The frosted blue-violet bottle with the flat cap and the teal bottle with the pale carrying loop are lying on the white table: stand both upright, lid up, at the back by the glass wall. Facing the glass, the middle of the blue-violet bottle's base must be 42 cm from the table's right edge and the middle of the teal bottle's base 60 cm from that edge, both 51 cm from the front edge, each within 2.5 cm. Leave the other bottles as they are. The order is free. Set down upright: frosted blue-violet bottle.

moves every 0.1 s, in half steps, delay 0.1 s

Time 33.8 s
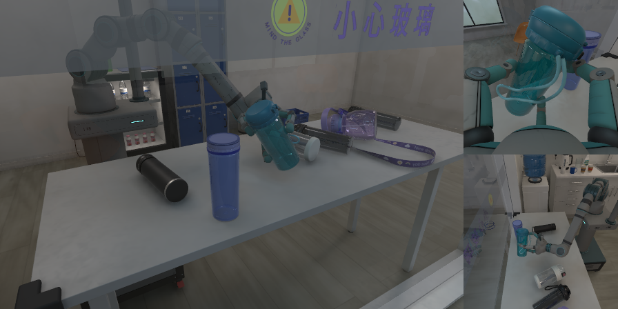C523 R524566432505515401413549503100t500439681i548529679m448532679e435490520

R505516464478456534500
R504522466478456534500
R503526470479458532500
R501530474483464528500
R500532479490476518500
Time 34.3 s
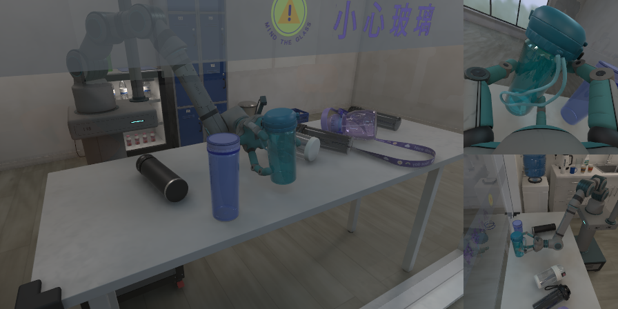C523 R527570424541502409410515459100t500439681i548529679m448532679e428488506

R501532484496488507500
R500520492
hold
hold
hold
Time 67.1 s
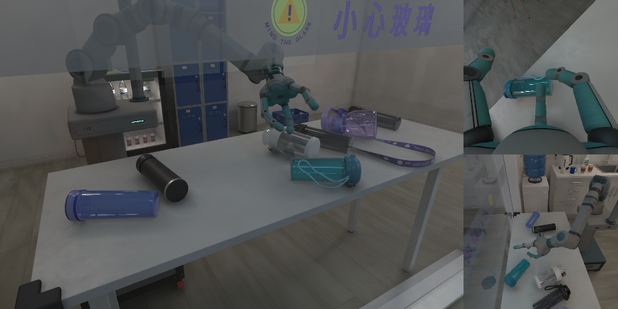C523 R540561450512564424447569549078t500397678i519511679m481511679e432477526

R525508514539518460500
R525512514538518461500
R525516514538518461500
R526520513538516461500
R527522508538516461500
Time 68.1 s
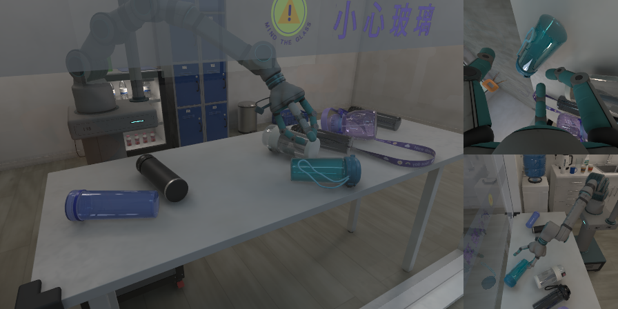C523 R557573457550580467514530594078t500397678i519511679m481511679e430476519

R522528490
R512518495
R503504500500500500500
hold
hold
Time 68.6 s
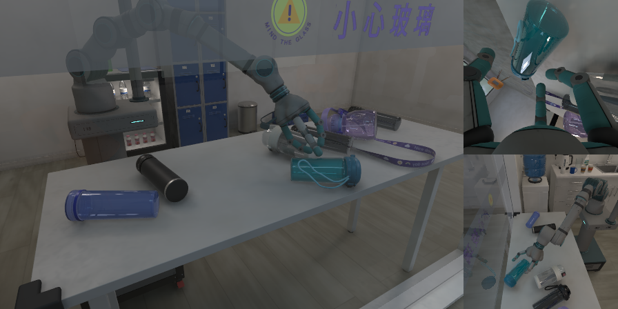C523 R562580456555579472518522596078t500397678i519511679m481511679e434482517

Rt500505501i503502500
R500500500t500514504
Rt500514504i508505503
Rt500514503i508505503
Rt500514502i508505503
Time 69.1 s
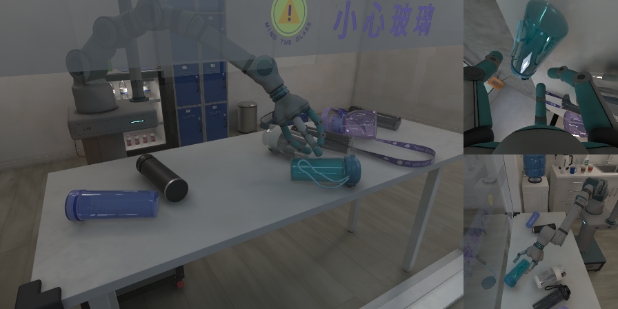C523 R562580456555579472518522596074t500411682i525514680m481511679e434482517

Rt500514502i508505503
Rt500514501i508505502
Rt500514501i509505502
Rt500514500i509505502
Rt500514500i509505502
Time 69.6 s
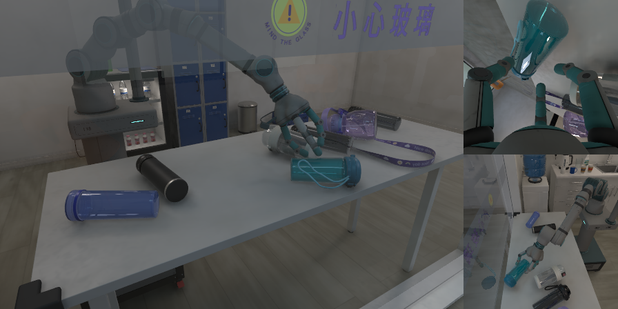C523 R562580456555579472518522596068t500434685i537522684m481511679e434482517

Rt500514499i509505501
Rt500514498i509505501
R500496500t500513498i509505501
R497484497t500511498i509505500
R493470496t500509499i509505500
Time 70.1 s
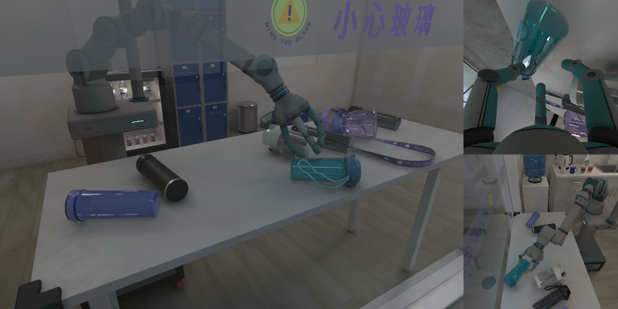C523 R562579456555579472518522596064t500457683i551530687m481511679e433482517

R490454493504508498500t500509499i509505500
R488444495511518494500t500508499i509505500
R488442495521530489500t500509499i509505499
R488448495529542486500t500509498i509505499
R493456496534550483500t500509498i509505499
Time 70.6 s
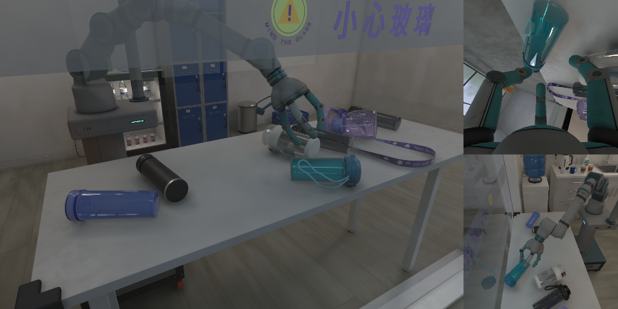C523 R559566454555578471536510593064t500471681i565538686m481511679e429474518

R494466497536554481500i508505499
R496470496536556481500i506504498
R496474499537556480500i505503498
R497480500538556478500i505503498
R499482499538558478500i506503498
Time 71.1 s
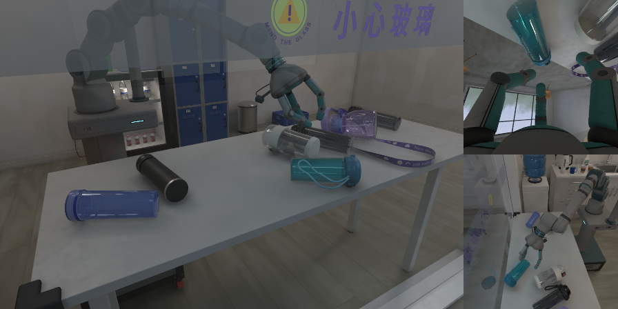C523 R558557454554578470575470559068t500478679i576544684m481511679e426470518

R499488499538558478500i506503498
R499490501537558477500i506503498
R500492500537558477500i505503498
R501494501537558477500i505503498
R500498500537558477500i504502498
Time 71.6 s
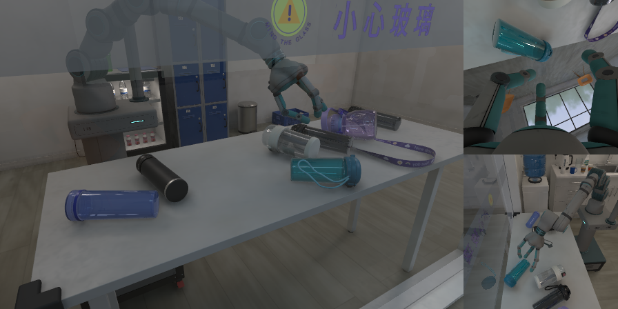C523 R558554453554578468581442495074t500478679i584549681m481511679e425469519

R501500501537558477500
R501500501538558475500
R503502503538558475500
R501504501538556475500
R503508503537556474500
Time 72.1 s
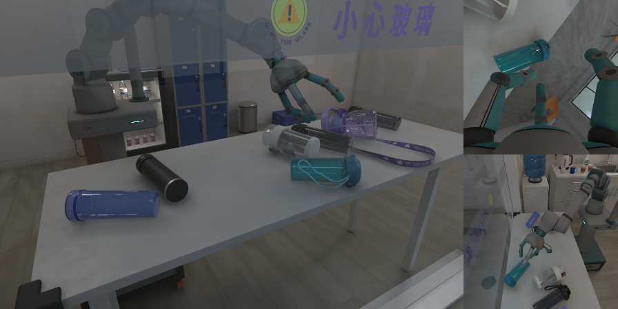C523 R558554454553578466546440435076t500478679i587550679m481511679e426470520

R504508501536558475500
R503512503536558475500
R504514501537556474500
R506518503537556474500
R507522504536556475500
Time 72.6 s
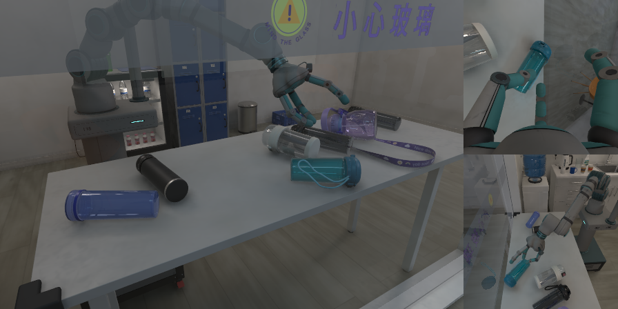C523 R559558454553577464489465407076t500478679i587550679m481511679e427473520

R506524505534554474500e510510501
R507530504534554474500e510512501
R509536505534552474500
R512544508533550476500
R512550508529546477500
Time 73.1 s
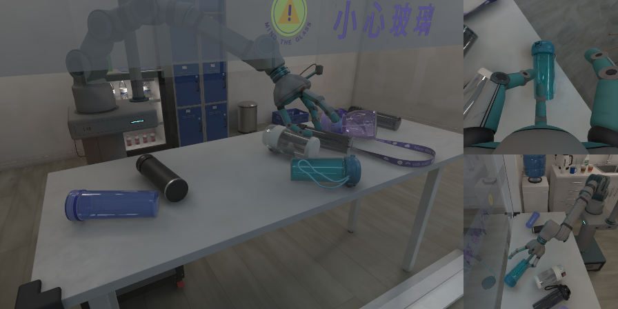C523 R561566456552577463438504422076t500478679i587550679m481511679e429477520

R513556506520534483500
R515558508512520489500
R512550508505508494500
R507534504
R504516501
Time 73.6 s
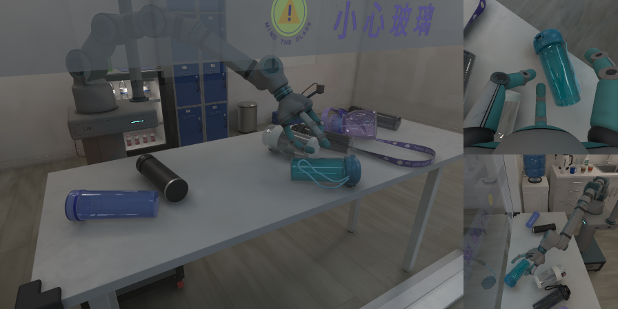C523 R565581458552576462424522439076t500478679i587550679m481511679e434488520

R500508500500500500500
hold
hold
R514516491507510495500
R526536480512518492500
R527544479510514492500
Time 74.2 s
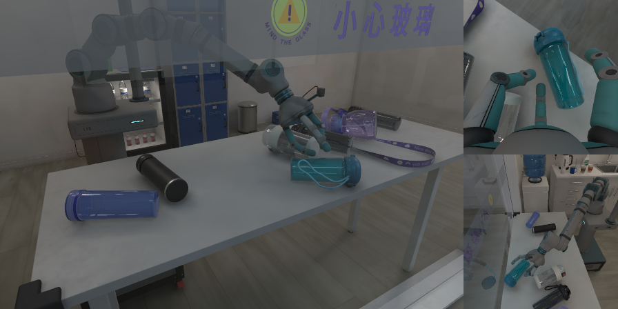C523 R567583457552576462422525442076t500478679i587550679m481511679e435491520

R527534482505508494500
R522528485
R516524485
R512516487
R509512490
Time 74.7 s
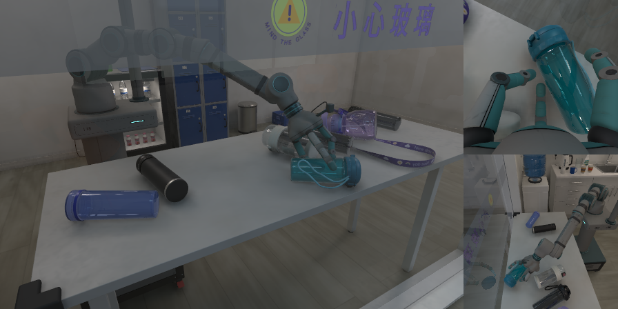C523 R573593452552577462419530450076t500478679i587550679m481511679e441506517

R507506490
R502504491
hold
hold
hold
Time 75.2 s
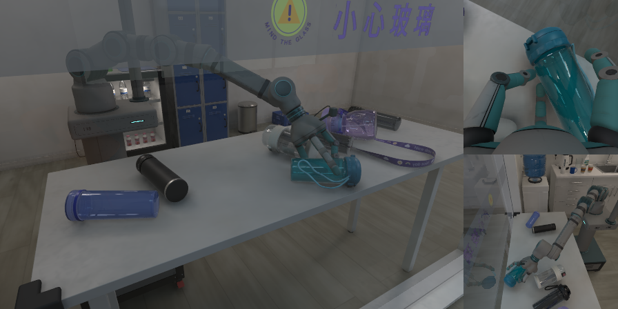C523 R574595449552577462419530450077t500478679i587550679m481511679e442511516

Ri494497502
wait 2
Ri497498501
hold
Ri498499500
hold
Ri498499500
Ri498499500
Ri498499500
Ri498499500
Ri498499500
Ri500500499
Ri498499500
Ri497499500
Ri497498500
Ri497498500
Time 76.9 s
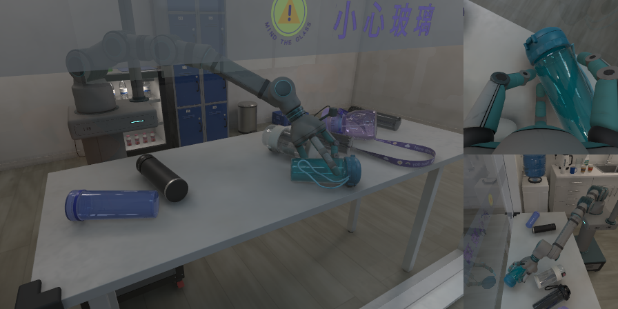C523 R574595449552577462419530450067t500478679i574543681m481511679e442511516

Ri498498500
Ri497499500
Ri497499500m501500500
Ri497499500
Rm502499499
Rm503499499
Rm503499498
Rm503500498
Ri496497500
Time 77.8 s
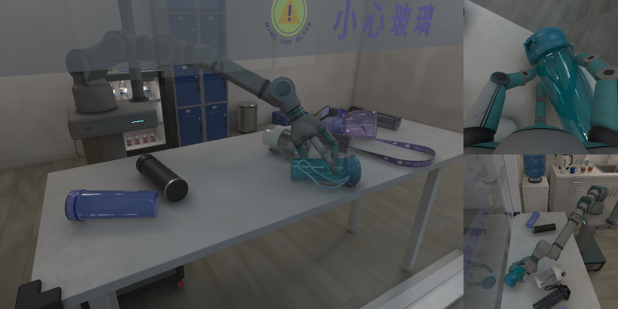C523 R574595449552577462419530450065t500478679i572542681m481510679e442511516

Ri495497500
Rm503501500
hold
Rm503502501
Rt500499500
hold
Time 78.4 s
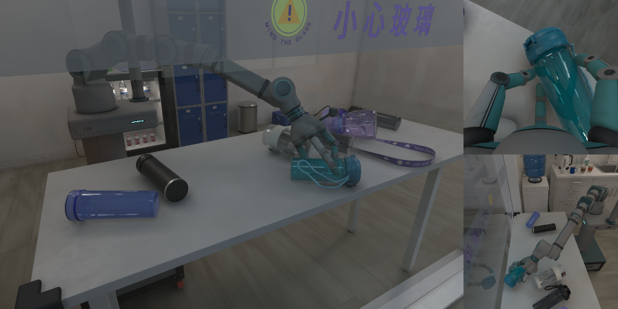C523 R574595449552577462419530450064t500478679i571541680m481511679e442511516

hold
Rt500501500m500500499
Rm498501499
hold
Rm500501499
Rm502500499
Rt500502499m505499499
R493500502
R487500502
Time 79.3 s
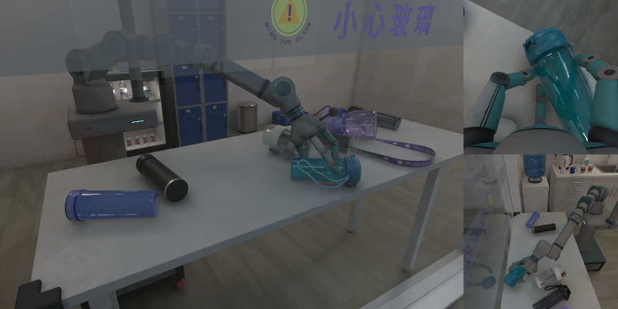C523 R574595449552576462419530450065t500478679i571541680m480511679e442511516

R480498501
R473498503500498500500t500499500m501500499
R468498503500492500500m502500499
R463498505500488500500
R462498506500486500500m504501499
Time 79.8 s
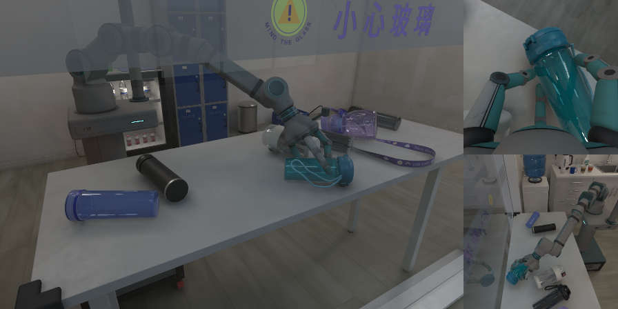C523 R568595450553576463421530447065t500478679i571541680m480510679e439502516

R465496506500484500500t500501500m505501499
R466496505500482500500t500502501m506502499
R465498503501480501500
R468500503501482501500
R472498504500482500500
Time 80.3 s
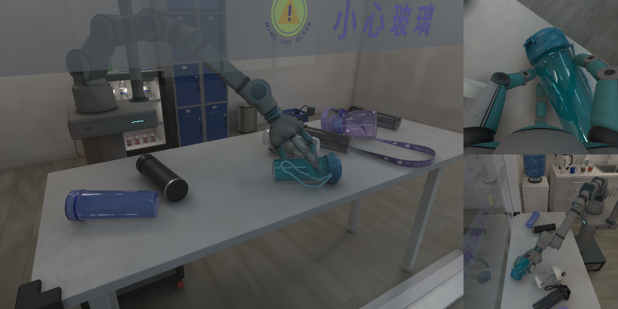C523 R558595452559576474431530434065t500479680i571541680m481512680e433487514

R478498504501484501500
R482498502500488503500
hold
R499498501500498500500
hold
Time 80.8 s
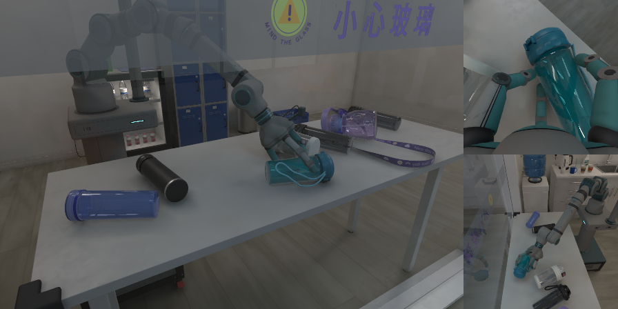C523 R553595453561576480439530427065t500479680i571541680m481512680e431484512

hold
hold
hold
R490498499500494500500
R482498500500488500500
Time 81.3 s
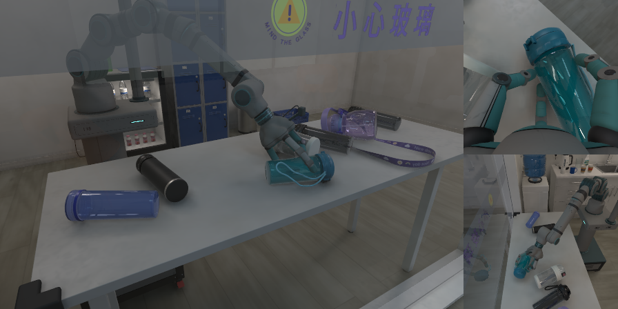C523 R553595453562576481439530427065t500479680i571541680m481512680e431484512

R475500501501484501500
R469500504500478503500
R465498503499474501500
R463498502500472500500
R463498502501470501500
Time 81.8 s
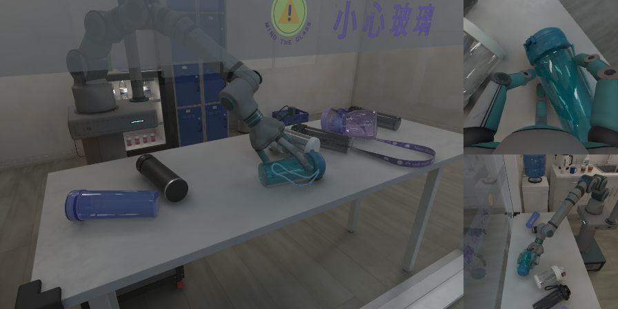C523 R545595454564576492454529416065t500479680i572541680m481512680e427481508

R462498501501468501500
R462500501503468500500
R463498499503468500500
R463500499501468501500
R464498498500470500500
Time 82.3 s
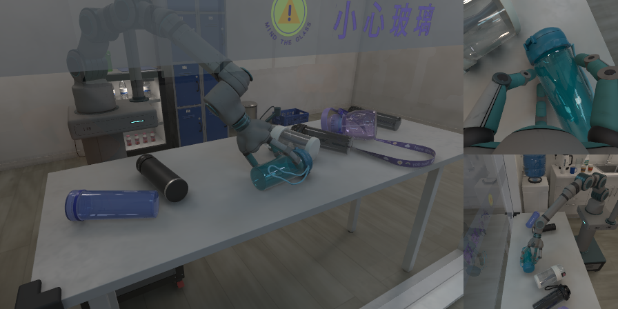C523 R535595455564576511481530407065t500479680i571541680m481512680e421481501

R465500500501470501500
R465500500501468501500
R466500496500468500500
R467500498500468500500
R469498496501468501500
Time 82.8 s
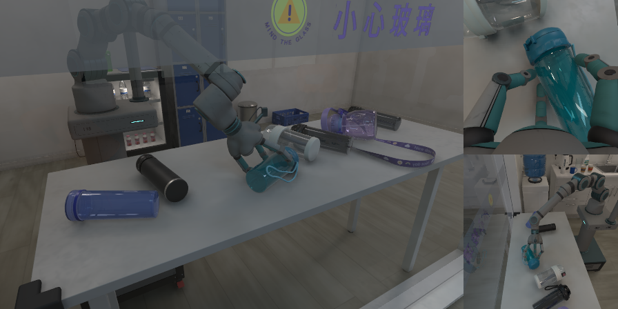C523 R525595456557576530509530405065t500479680i571541680m481512680e419483495

R470498497501468501500
R470500497500468500500
R470500497500468500500
R472498499500468500500
R471498496500468500500
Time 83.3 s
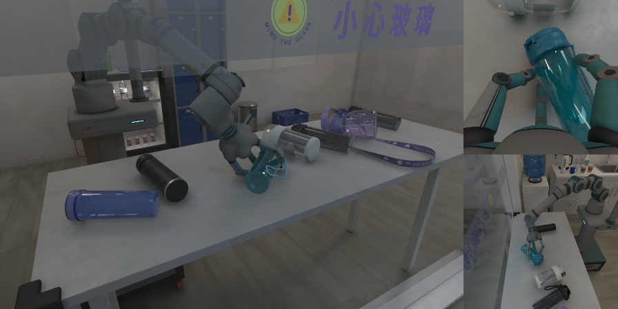C523 R516595456545576546538530412065t500479680i571541680m481512680e419488490

R471500496501468501500
R473500497501468501500
R474498499500468500500
R476500500500466500500
R476498500500466500500
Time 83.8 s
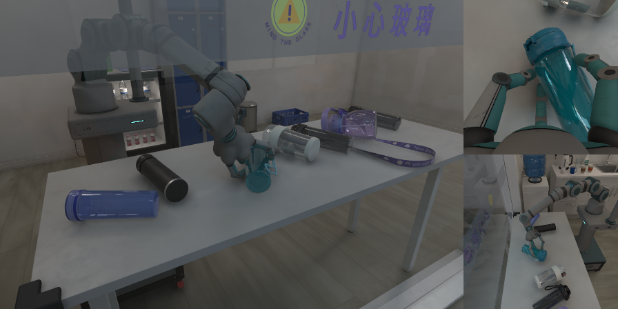C523 R508595455529577557563530428065t500479680i571541680m481512680e421496486

R476500503500466500500
R477498501500466500500
R478500504501468501500
R478500507501468501500
R478500510500466500500
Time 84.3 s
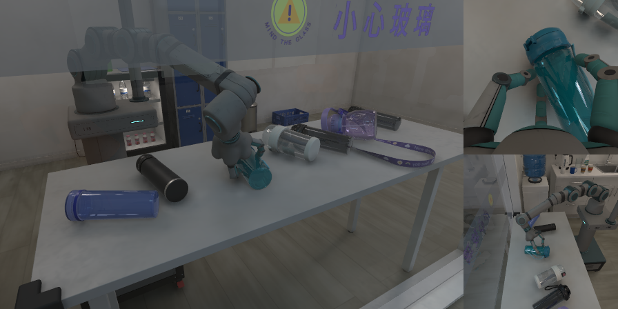C523 R501595456509577564582530452065t500479680i571541680m481512680e425505484

R479500511500470500500
R482500514500474500500
R487500515500482500500
R491500513500488500500
R495500509
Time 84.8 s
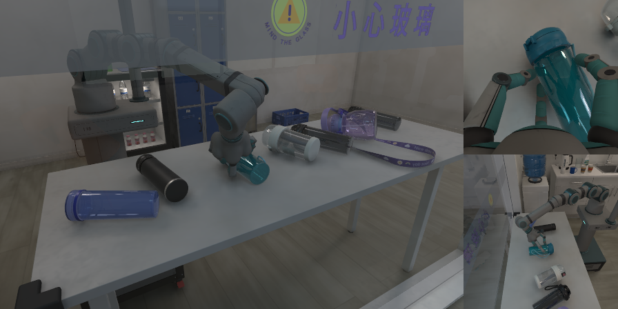C523 R495595459494577564591530473065t500479680i572541680m481512680e428509486

R499500504501498501500
hold
hold
Rt500499499i504502500m500498499
Rt500497499i505503500m500497499
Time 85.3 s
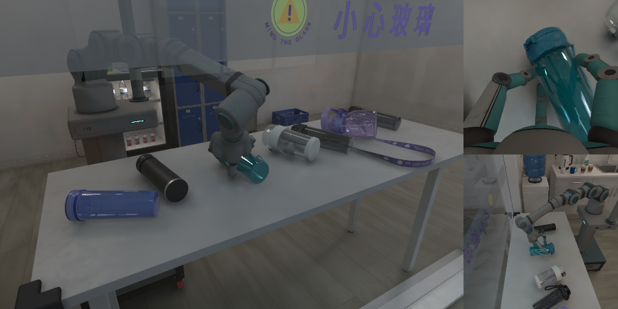C523 R495595460492576564592531475065t500479680i572541680m481512680e428509486

Rt500497499i506503499m499497499
Rt500500499i505503499m500499499
Rt500501500m500501500
hold
hold
Rt500501500
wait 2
R497500497
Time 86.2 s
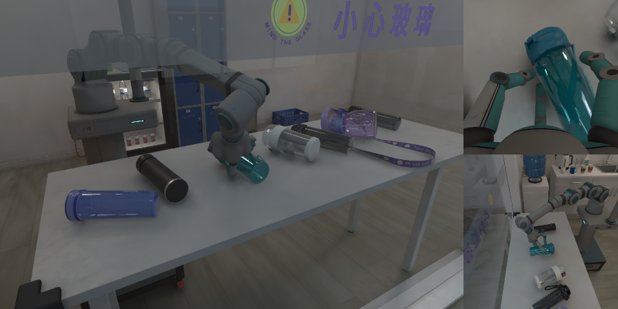C523 R495595460492576564592531475070t500478679i579546679m481510679e428509486

R494498497
R494492497494502500500
R496482499489502501500
R493470496480502504500
R490464493472504504500
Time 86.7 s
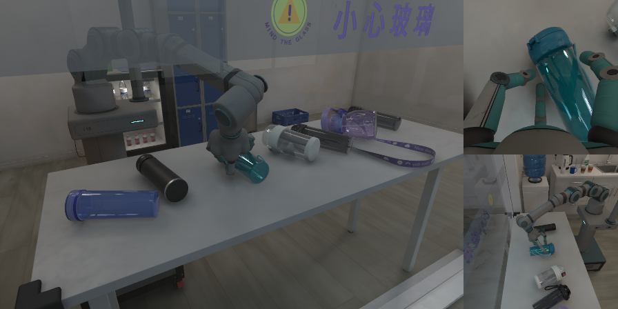C523 R494593460493579561592530473070t500478679i579546679m481510679e427504487

R490460493466504505500
R488464492464504508500
R487468494464504508500
R488474495468504506500
R493488496480502504500
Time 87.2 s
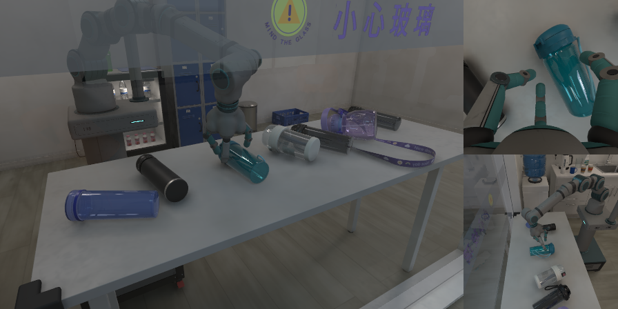C523 R490584457490594532588523459070t500478679i579546679m481510679e421479500

R493502496
R493504496
R491500495
R485496492i499500499
R482496490
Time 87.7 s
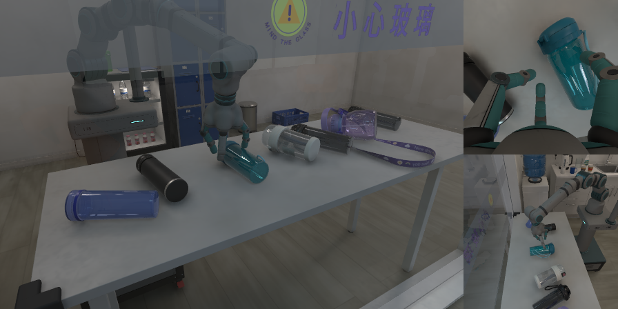C523 R488583455489596527588522458071t500478679i580546679m481510679e420478501

R479496487
R478496486
R476496484
R476498484i500500501
R476496484
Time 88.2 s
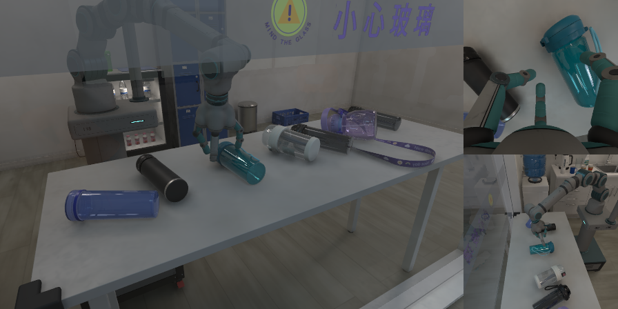C523 R482583452489596527588522458070t500478679i579546678m481510679e417475499

R476498484i498499502
R479500487
R480502490
R484502491i497499500
R488504495i498499500
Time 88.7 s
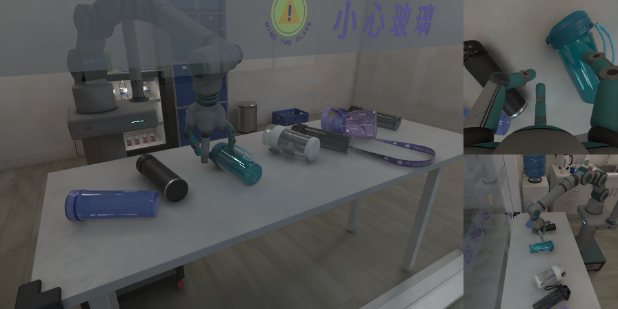C523 R476582448490596527588522458071t500478679i581547679m481510679e414473498

Ri499500499
R497502500
Ri498499500
Ri497499501
Ri496498501
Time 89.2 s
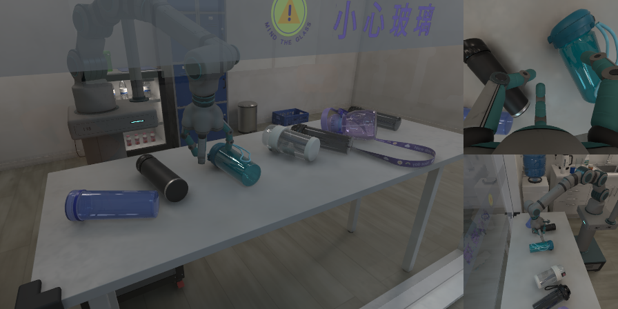C523 R475582447490596527588522458071t500478679i580546678m481510679e413473498

Ri496498502
R500498500
R499496501i498499502
R499492501
R499484499i501500500
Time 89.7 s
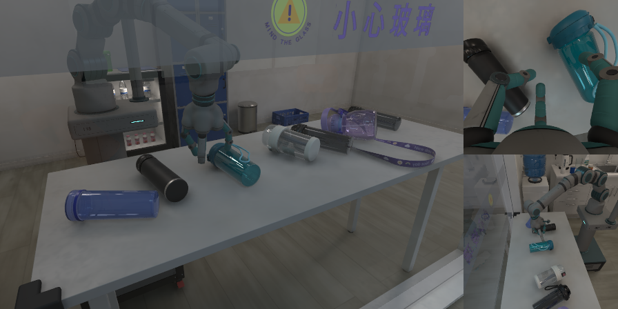C523 R475581447489596527588522458069t500478679i577545680m481510679e413473498

R497474497i502501499
R497468497
R497468497
R497478497
hold
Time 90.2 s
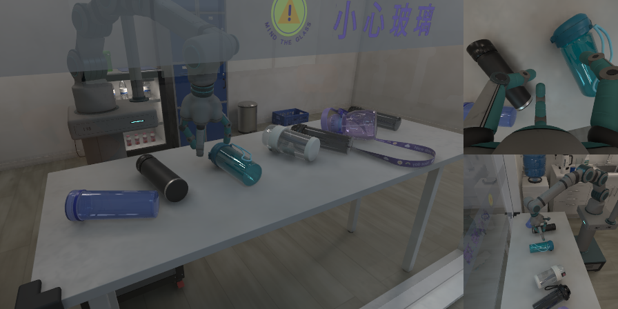C523 R474575446489596527588522458070t500478679i579546679m481510679e412470499

hold
hold
hold
hold
Rt500496499i493496502m497502500
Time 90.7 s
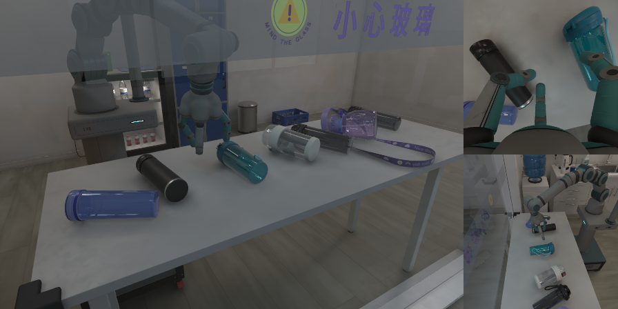C523 R474574446489596527588522458070t500478679i579546679m481510679e411470499

hold
Ri493496502m497502500
Rt500495500i493496501m497502500
Rt500495500i493496501
Rt500494501i493496501m497502500
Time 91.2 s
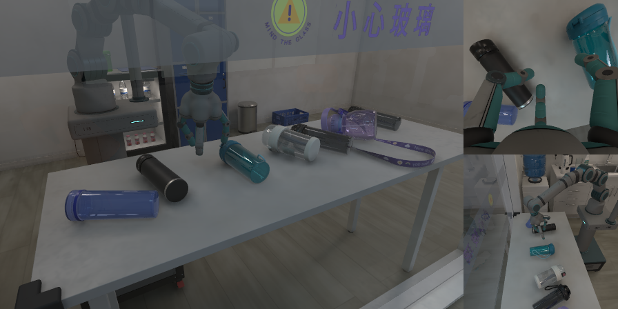C523 R474574446489596527588522458070t500473678i571541682m477513679e411470499

Rt500493501i493496501m497502500
Rt500493501i495497500m497502500
Rt500493501i496498500m496503501
Rt500493501m496503501
Rt500493500i498498499m496503500
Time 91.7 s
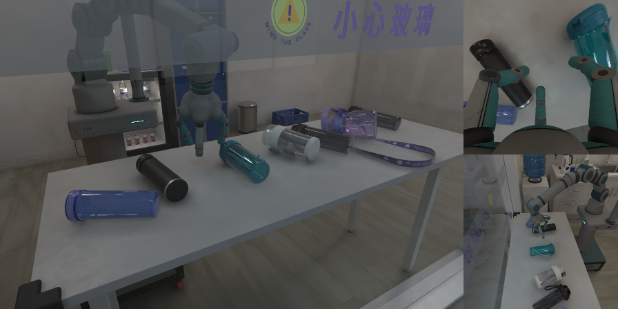C523 R474574446489596527588522458074t500463679i562536682m473515679e411470499

Rt500493500m496502500
Rt500495499i501501498m497502499
Rt500494500i501501499m496502500
Rt500494500i500500499m495503501
Rt500493500i498499499m495503501
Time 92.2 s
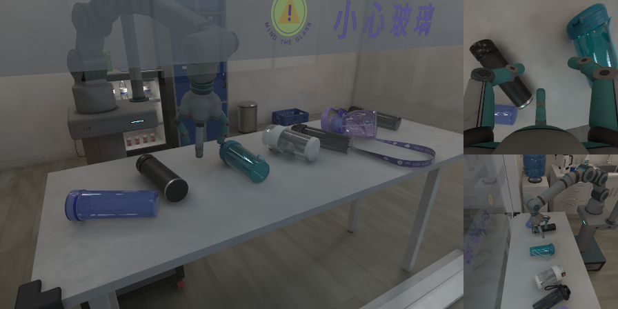C523 R474574446489596527588522458084t500452679i560535681m467519679e411470499

Rm495503500
Rt500497500i498499499m495502500
Ri498499499m495503500
Ri498499499m495503500
Rm495503501
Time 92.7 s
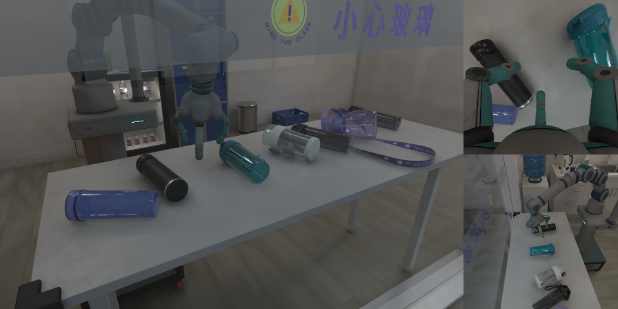C523 R474574446489596527588522458092t500445679i557533679m460523679e411470499

Rm495503500
Rm495503500
Rm495503500
Rm495503500
R500498503499500501500m492505499
